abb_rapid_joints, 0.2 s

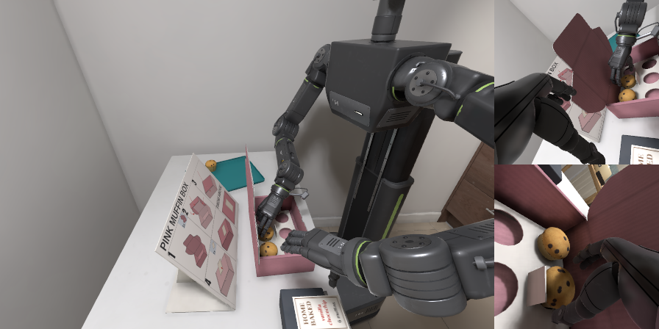R joints 27 13 -75 93 -9 -55 36, 434 88 67, 30 -7 -95, 70 70 17, 68, tips 13 -1 104, 20 79 105, 5 79 105, -9 36 50, -18 33 46. L joints 14 81 -26 95 132 -58 -78, 442 365 265, 10 -24 -97, -39 89 -26, 81, tips 13 10 103, 18 -89 104, 3 -90 105, -11 -90 102, -24 -88 86. Torso joints 814. Base. Camera 622 591 661, -22 -82 -54, -96 28 -4
T_ROB_R: MoveAbsJ [27.2,12.6,-74.7,92.7,-9.1,-55.4,36.0], vmax, fine, tool0;
T_ROB_R: g_MoveTo 67.8;
T_ROB_R: Set_thumb [12.7,-1.4,104.4];
T_ROB_R: Set_index [20.3,79.2,105.5];
T_ROB_R: Set_middle [5.5,78.8,105.3];
T_ROB_R: Set_ring [-8.6,35.5,50.1];
T_ROB_R: Set_little [-18.3,33.2,45.9];
T_ROB_L: MoveAbsJ [13.9,81.1,-26.0,94.9,131.9,-57.8,-78.2], vmax, fine, tool0;
T_ROB_L: g_MoveTo 80.6;
T_ROB_L: Set_thumb [12.6,10.4,103.3];
T_ROB_L: Set_index [17.7,-89.0,104.3];
T_ROB_L: Set_middle [3.3,-89.5,105.2];
T_ROB_L: Set_ring [-11.0,-90.4,102.3];
T_ROB_L: Set_little [-23.5,-87.9,85.7];
Set_torso [813.7];
Set_base [0.0,0.0,0.0];

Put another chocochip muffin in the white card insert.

T_ROB_R: MoveAbsJ [28.0,15.2,-74.6,105.3,-6.9,-66.0,34.7], vmax, fine, tool0;
T_ROB_R: g_MoveTo 70.9;
T_ROB_R: Set_thumb [12.7,-2.5,104.5];
T_ROB_R: Set_index [20.3,81.1,105.4];
T_ROB_R: Set_middle [5.4,80.6,105.2];
T_ROB_R: Set_ring [-8.7,34.8,52.1];
T_ROB_R: Set_little [-18.1,33.2,46.3];
T_ROB_L: MoveAbsJ [13.9,81.2,-25.9,95.0,132.0,-57.7,-78.2], vmax, fine, tool0;
T_ROB_L: Set_ring [-10.5,-90.1,102.1];
T_ROB_L: Set_little [-23.7,-87.9,85.7];
Set_base [0.0,0.1,0.0];
